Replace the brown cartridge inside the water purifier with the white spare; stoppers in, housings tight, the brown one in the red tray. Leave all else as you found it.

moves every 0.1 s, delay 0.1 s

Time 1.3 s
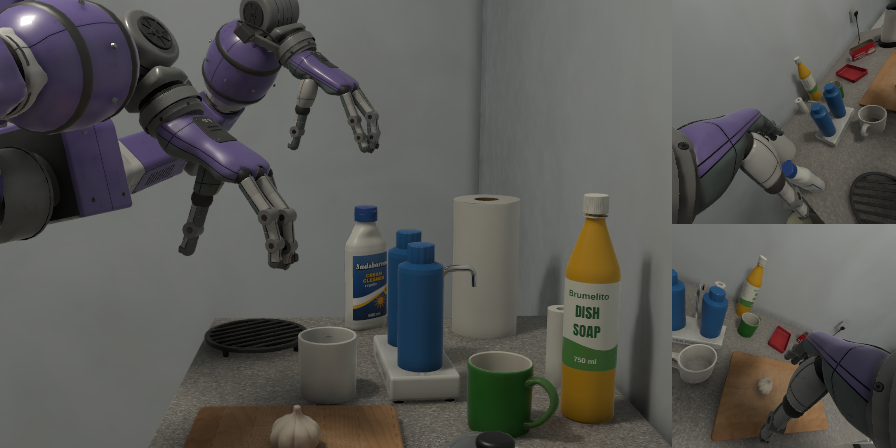C509 R472538454500600500591500458096t515488623i521606624m504606625r487607622e414501398 L495518552500600501409500542096t515512623i521394624m504394625r487393622e437521603

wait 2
Li501500500r500511501
Li502500500m501500500r500542494
Li502500500m502500500r502563467
Lr503550448
Lr502522457
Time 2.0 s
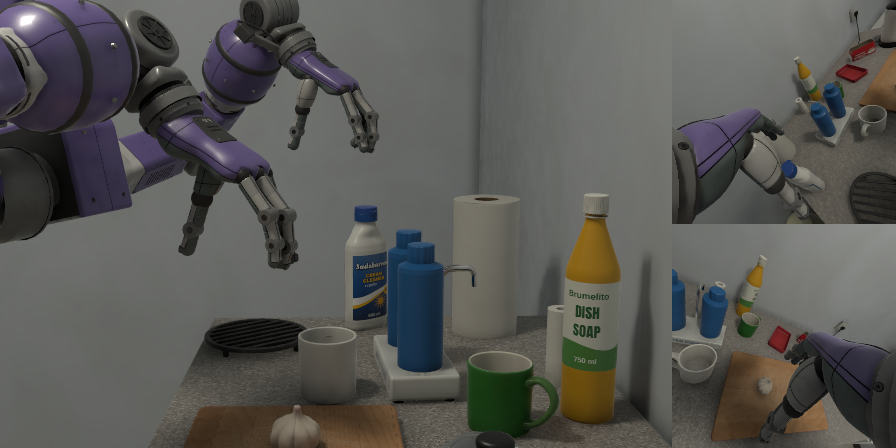C509 R472538454500600500591500458096t515488623i521606624m504606625r487607622e414501398 L495518552500600501409500542096t515512623i523394624m506394625r489457590e437521603

Lr501502478
Lr500500492
Lr500500496
hold
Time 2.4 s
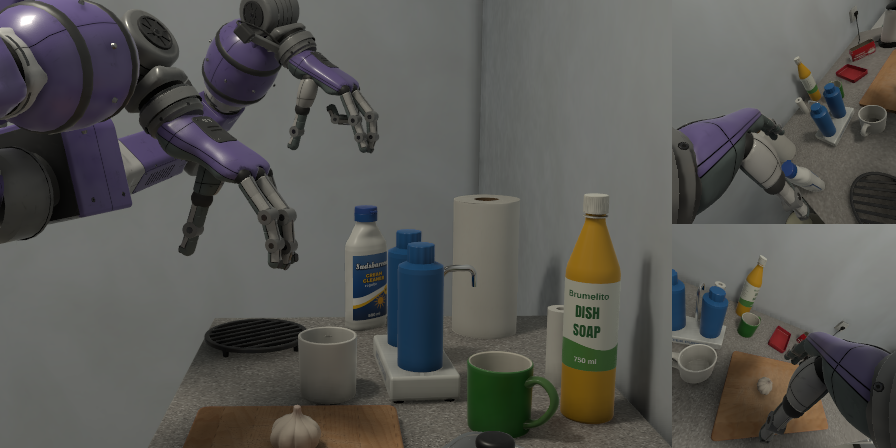C509 R472538454500600500591500458096t515488623i521606624m504606625r487607622e414501398 L495518552500600501409500542096t515512623i523394624m506394625r490460567e437521603

Ri501500500r500489501
Ri502500500m501500500r500458494
Ri502500500m502500500r502437467
Rm502500500r503450448
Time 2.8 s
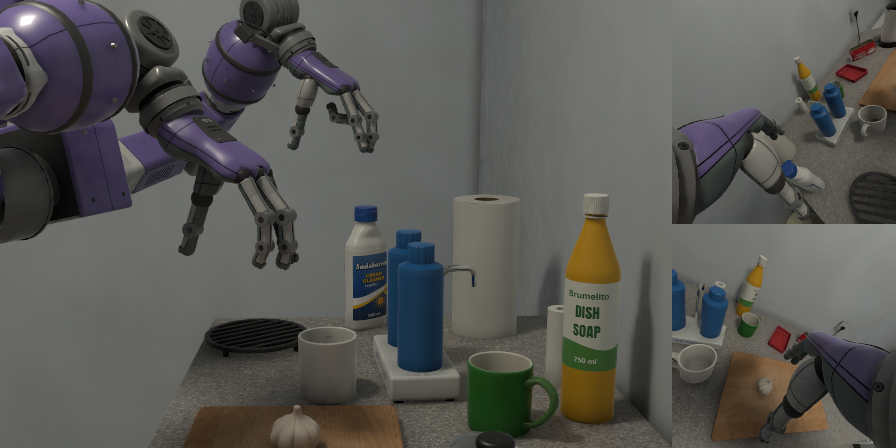C509 R472538454500600500591500458096t515488623i523605624m505606625r488549602e414501398 L495518552500600501409500542096t515512623i523394624m506394625r490460566e437521603

Rr502479458
Rr501497480
Rr500499493
Rr500500495
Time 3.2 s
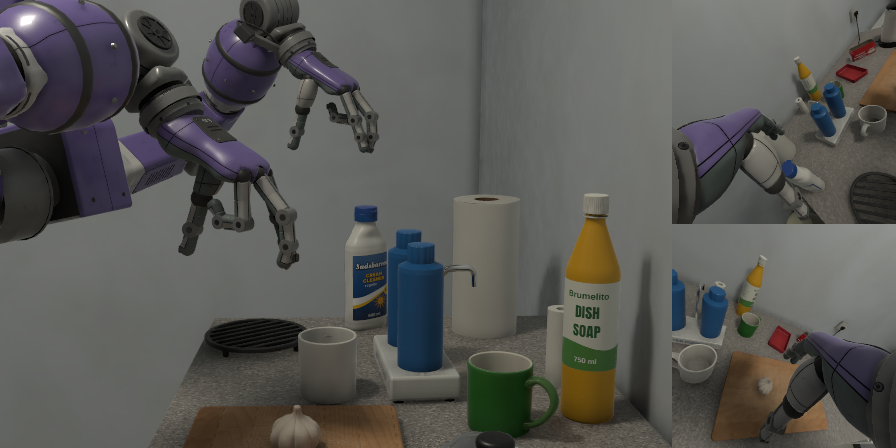C509 R472538454500600500591500458096t515488623i523606624m506606625r490540570e414501398 L495518552500600501409500542096t515512623i523394624m506394625r490460566e437521603

R500497500e503504500 L500497500
R499490500e508510500 L499490500e497489501
R499482501e510509502 L499482500e495479502
R500476500e509504504 L499476500e493472502
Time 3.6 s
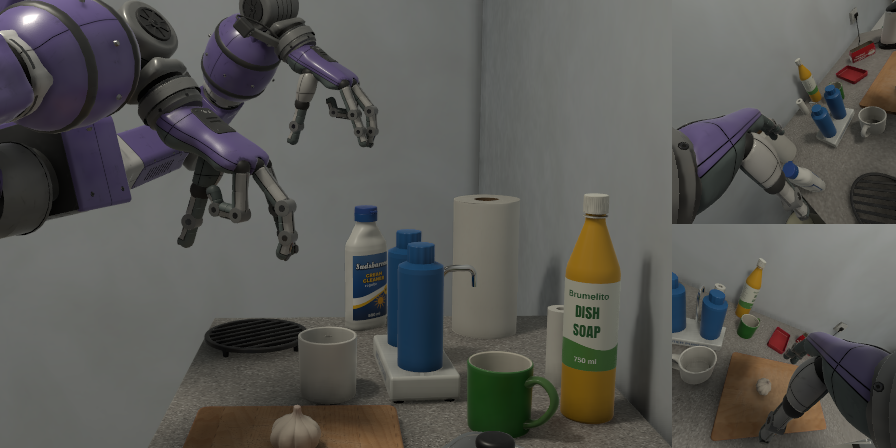C509 R472532454500600500591500458096t515488623i523606624m506606625r490540566e416504398 L495513552500600501409500542096t515512623i523394624m506394625r490460566e436516603

R500472500e508501506 L500472500e491466501
R500477500e507499506 L500477500e492471501
R500482500e505497505 L500481500e494478502
R501482500e504496505 L501482500500500499500e495478502
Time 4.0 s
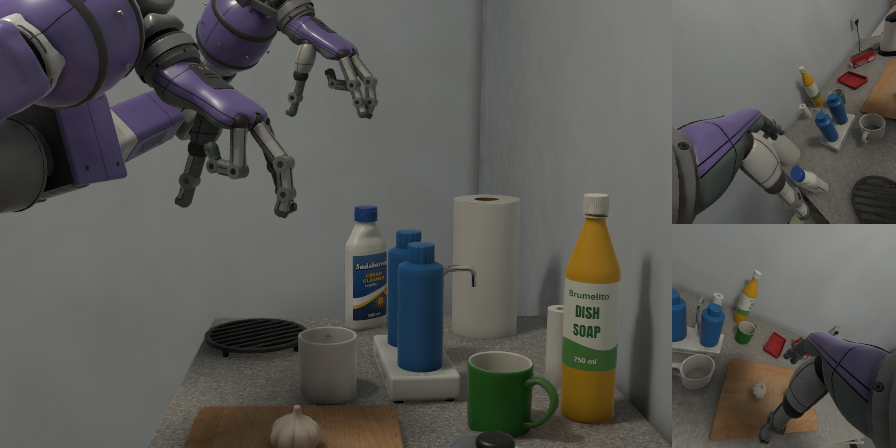C509 R472523454500600500591500458096t515488623i523606624m506606625r490540566e419503400 L495503552500600501409500542096t515512623i523394624m506394625r490460566e433503603

R501481500e505498506 L501481500e494475501
R500485500e505501506 L501484500500500500500e495478501
R500493500e503502504 L501492499e498487501
Le500495501
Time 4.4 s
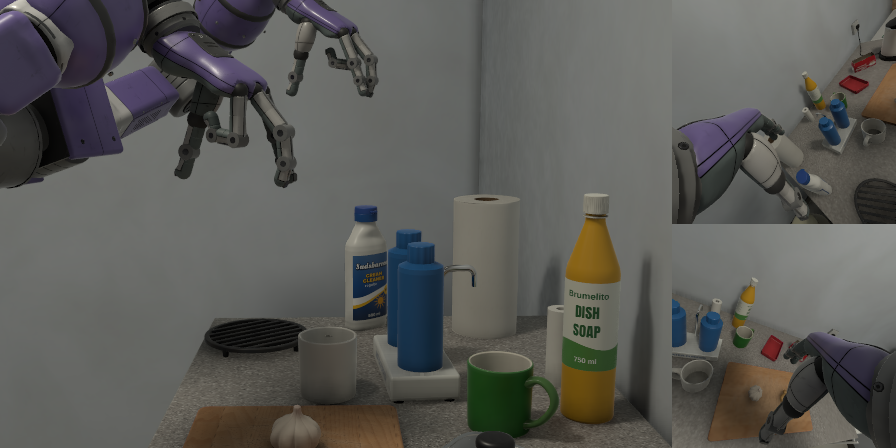C509 R472517454500600501591500458096t515488623i523606624m506606625r490540566e421503403 L495498552500600501409500542096t515512623i523394624m506394625r490460566e431494604

hold
hold
hold
hold
B502501505
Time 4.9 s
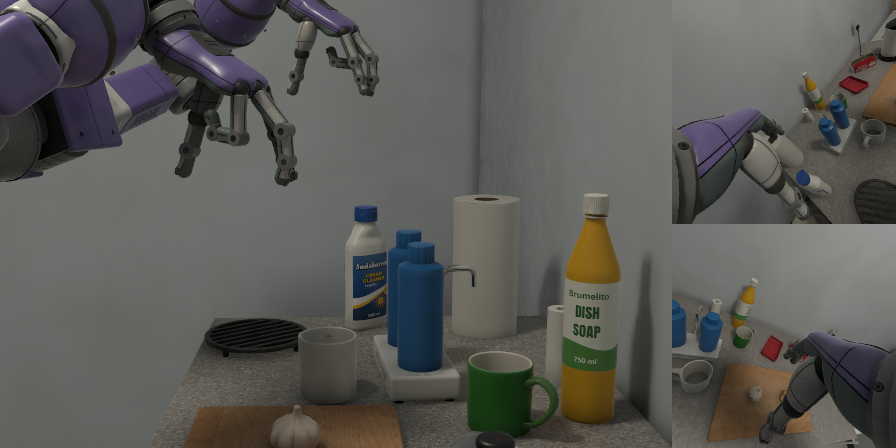C509 R472518454500600500591500458096t515488623i523606624m506606625r490540566e421503403 L496498552500600501409500542096t515512623i523394624m506394625r490460566e431494604

B507502517
B514504532
R502501500 B520506547
B525508557
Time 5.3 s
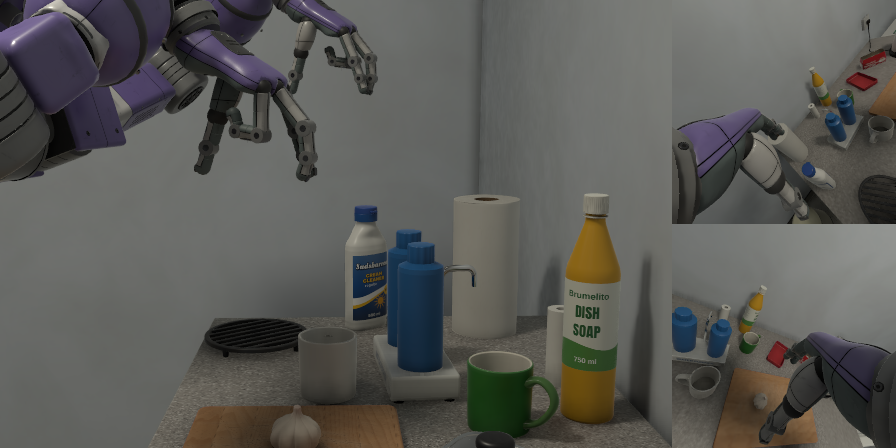C509 R481518463500600500594500466096t515488623i523606624m506606625r490540566e434503407 L496498563500600501406500534096t515512623i523394624m506394625r490460566e427494609

B528510566
L500500501 B531511573
B531510573
B530510572
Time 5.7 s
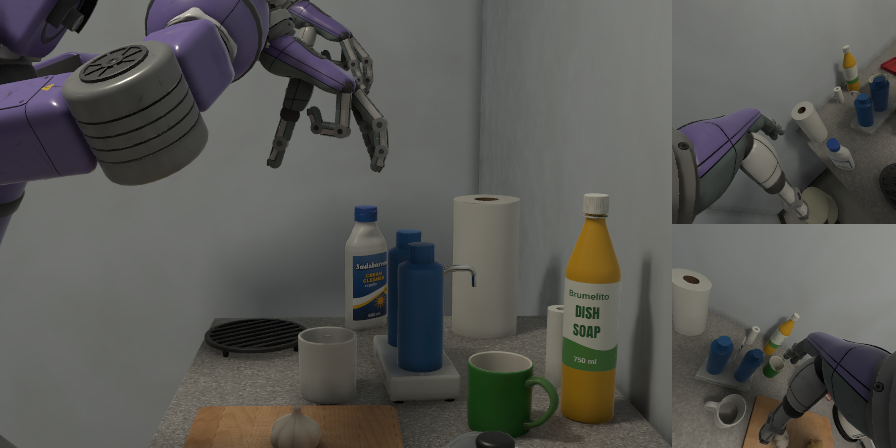C509 R499518488500600500599500486096t515488623i523606624m506606625r490540566e465503424 L493498589500600501401500514096t515512623i523394624m506394625r490460566e417495620

B527510565
B523508555
B519506544
B513504530
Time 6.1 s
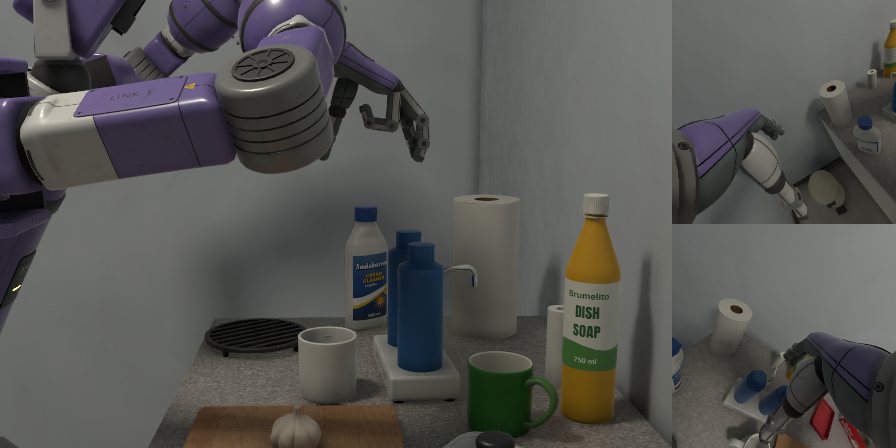C509 R511518512500600500600500504096t515488623i523606624m506606625r490540566e487503442 L487498611500600501400500495096t515512623i523394624m506394625r490460566e406495627

B506502515
hold
hold
hold
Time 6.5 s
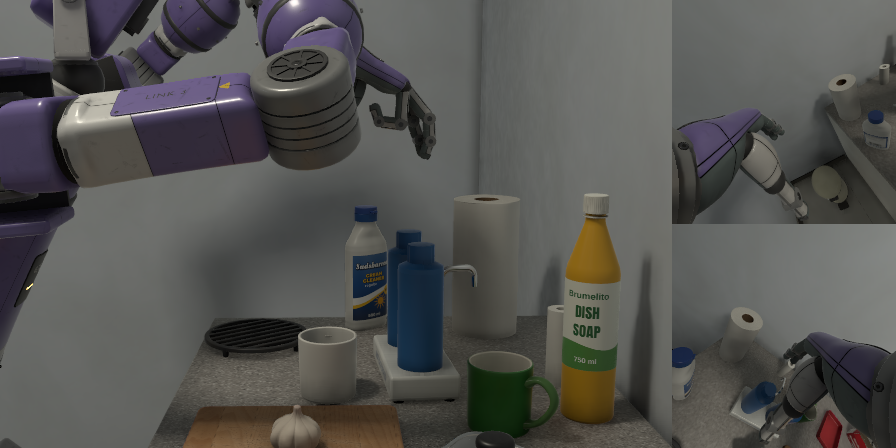C509 R511518514500600500600500505096t515488623i523606624m506606625r490540566e490503445 L486498612500600501400500494096t515512623i523394624m506394625r490460566e404494628

hold
hold
hold
R499501495500499500500
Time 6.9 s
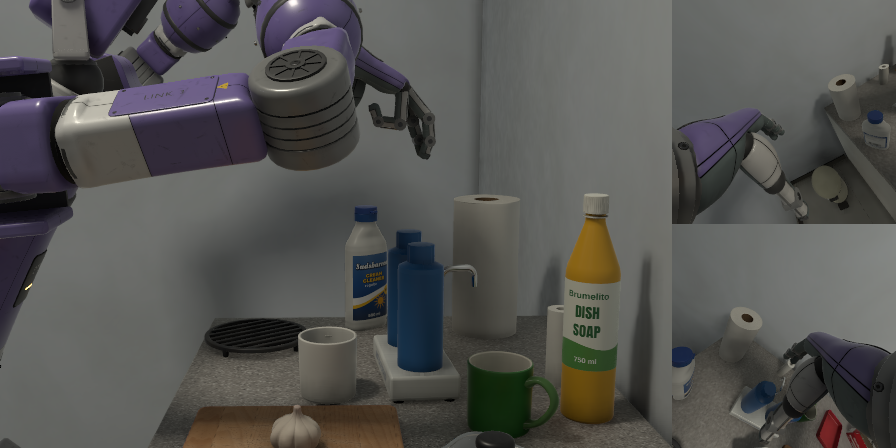C509 R511518514500600500600500506096t515488623i523606624m506606625r490540566e490503445 L486498612500600501400500494096t515512623i523394624m506394625r490460566e405494628

R498504489500498500500e497497483
R497508478500496500500e493494468 Le500500500
R496510468500494500500e489494454
R494514459500492500500e483499446
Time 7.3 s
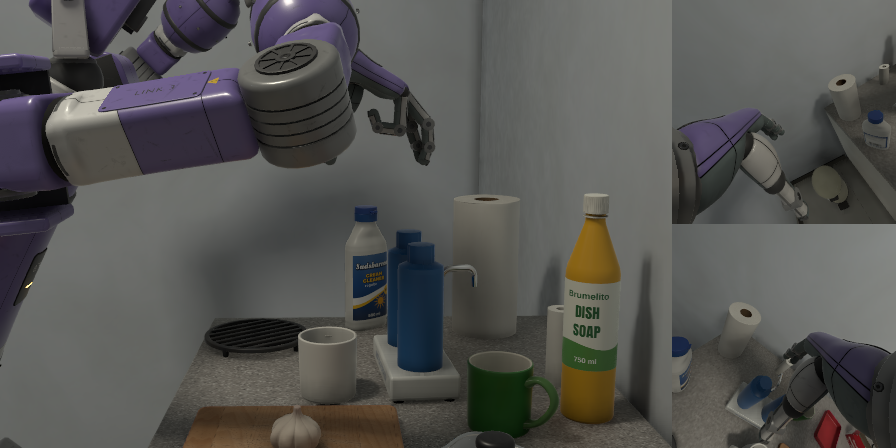C509 R510521506500600500599500511096t515488623i523606624m506606625r490540566e487501433 L486498613500600501400500494096t515512623i523394624m506394625r490460566e405495628

R493514455500491500500e478507443
R493516452500490501500
R494516451500490501500
R493517450500490500500
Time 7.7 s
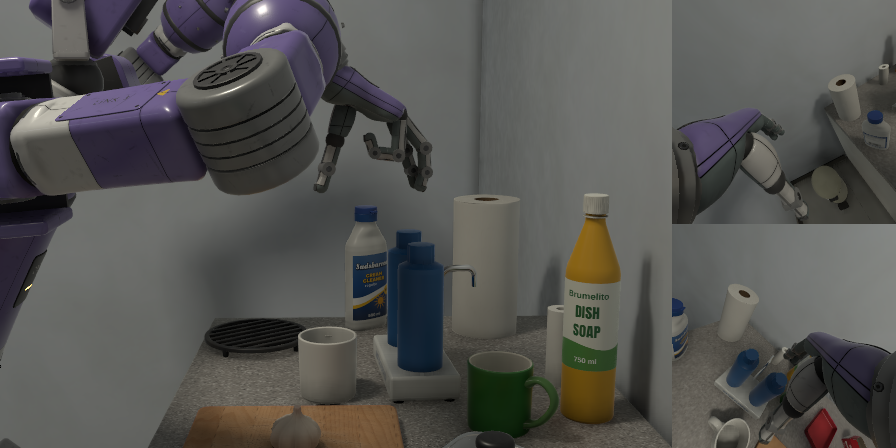C509 R507527486500600500597500525096t515488623i523606624m506606625r490540566e477507410 L486498612500600501400500494096t515512623i523394624m506394625r490460566e405495628

R493517449500490500500
R493516450499491501500
R493516451499491501500
R493517451500491500500
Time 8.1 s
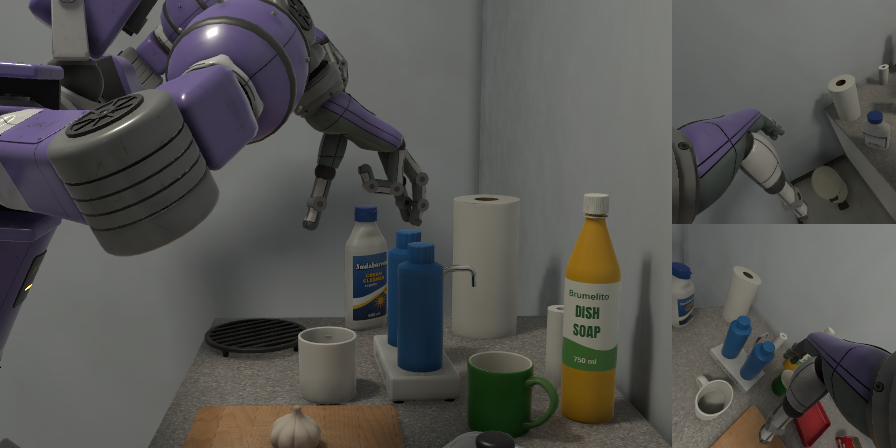C509 R504534465500600500592500538096t515488623i523606624m506606625r490540566e456513390 L486498612500600501400500494096t515512623i523394624m506394625r490460566e405495628

R493516453500491500500
R494514457500492500500
R496512462500493500500
R497508474500495500500
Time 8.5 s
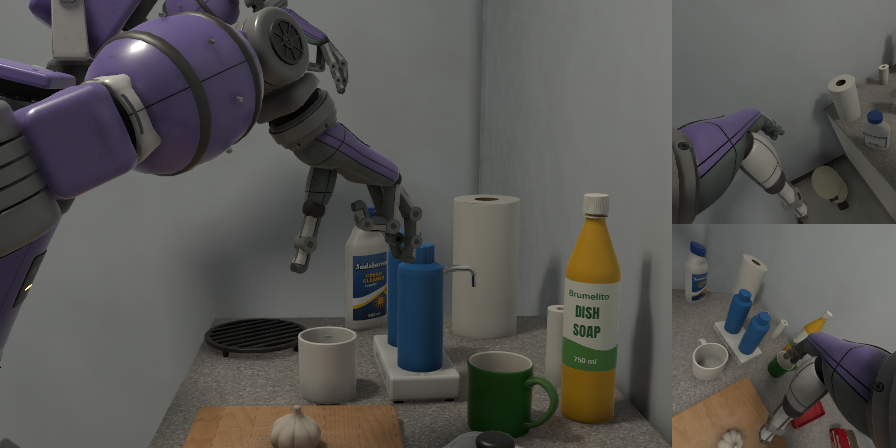C509 R501541445500600500587500550096t515488623i523606624m506606625r490540566e433513380 L486498612500600501400500494096t515512623i523394624m506394625r490460566e405494628

R498505484500497500500
R499503493
hold
hold
